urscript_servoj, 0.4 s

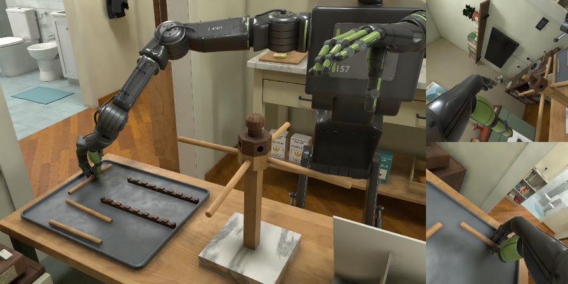R joints 81 80 -117 68 61 -62 109, 335 -720 841, -1 0 -100, -20 -98 0, 7, tips 15 35 125, 24 57 126, 6 57 125, -10 40 62, -21 39 56. L joints -66 146 81 111 50 -28 45, 514 -56 1225, 55 -34 -76, -30 77 -56, 96, tips 15 12 123, 21 -106 124, 4 -106 125, -13 -107 122, -28 -104 102. Torso joints 458. Base. Camera 1123 -86 1430, -84 -27 -46, -29 96 -3
servoj([1.4068, 1.3964, -2.0348, 1.1854, 1.0570, -1.0795, 1.8943]) # right
rq_move(236) # right
set_thumb([0.015, 0.035, 0.125]) # right
set_index([0.024, 0.057, 0.126]) # right
set_middle([0.006, 0.057, 0.125]) # right
set_ring([-0.010, 0.040, 0.062]) # right
set_little([-0.021, 0.039, 0.056]) # right
servoj([-1.1541, 2.5559, 1.4205, 1.9313, 0.8702, -0.4932, 0.7791]) # left
rq_move(0) # left
set_thumb([0.015, 0.012, 0.123]) # left
set_index([0.021, -0.106, 0.124]) # left
set_middle([0.004, -0.106, 0.125]) # left
set_ring([-0.013, -0.107, 0.122]) # left
set_little([-0.028, -0.104, 0.102]) # left
set_torso([0.458])
set_base([0.000, 0.000, 0.0000])

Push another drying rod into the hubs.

servoj([1.4224, 1.4111, -2.0237, 1.2069, 1.0491, -1.1037, 1.8841]) # right
rq_move(255) # right
set_thumb([0.016, 0.042, 0.123]) # right
set_index([0.023, 0.052, 0.124]) # right
set_middle([0.006, 0.053, 0.124]) # right
set_ring([-0.010, 0.041, 0.060]) # right
set_little([-0.021, 0.040, 0.054]) # right
servoj([-1.1530, 2.5536, 1.4204, 1.9336, 0.8712, -0.4933, 0.7790]) # left
set_base([0.000, 0.000, -0.0001])
